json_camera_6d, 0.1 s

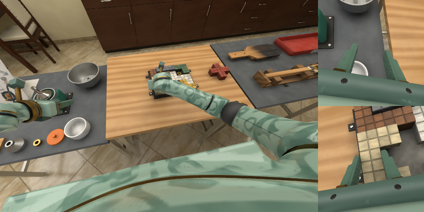R -13 -130 683, -14 -18 97, 98 -17 11, 40. L -404 -17 496, 3 -24 97, 100 5 -2, 50. Base. Camera 574, 0 -51 -86
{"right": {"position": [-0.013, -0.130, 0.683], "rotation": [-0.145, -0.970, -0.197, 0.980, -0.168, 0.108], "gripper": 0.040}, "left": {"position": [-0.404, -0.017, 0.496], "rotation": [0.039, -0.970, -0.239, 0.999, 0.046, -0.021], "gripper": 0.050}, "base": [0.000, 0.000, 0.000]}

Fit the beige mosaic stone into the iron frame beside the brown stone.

{"right": {"position": [-0.013, -0.127, 0.686], "rotation": [-0.145, -0.969, -0.199, 0.980, -0.169, 0.107], "gripper": 0.025}, "left": {"position": [-0.404, -0.017, 0.496], "rotation": [0.040, -0.970, -0.239, 0.999, 0.046, -0.020], "gripper": 0.050}, "base": [0.000, 0.000, 0.000]}
